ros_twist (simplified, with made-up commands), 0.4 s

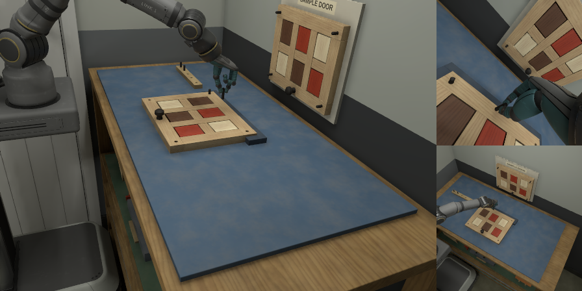R 584 -209 90, 0 1 -100, 99 -10 -1, 0, tips 14 30 104, 14 46 105, 6 37 56. Base. Camera 155 -1141 482, 36 79 -49, 92 -38 6

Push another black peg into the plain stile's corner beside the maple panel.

twist: {linear: {x: 0.001, y: -0.250, z: -0.001}, angular: {x: 0.00, y: 0.01, z: -0.87}}
gripper: {position: 0.000}
thumb: {thumb_x: 0.000, thumb_y: 0.000, thumb_z: 0.000}
index: {index_x: 0.000, index_y: 0.000, index_z: 0.000}
middle: {middle_x: 0.000, middle_y: 0.000, middle_z: 0.000}
cmd_vel: {linear: {x: 0.000, y: 0.000}, angular: {z: 0.000}}
